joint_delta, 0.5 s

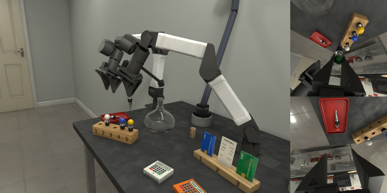R joints 3 -6 101 57 90 0, 378 -280 166, 46 3 -89, -6 100 0, 73. L joints 51 38 40 72 88 -4, 370 -85 188, 29 -41 -87, 83 56 1, 24. Camera 781 658 420, -53 -80 -28, -84 54 2

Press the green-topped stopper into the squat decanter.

L638300680508573618490
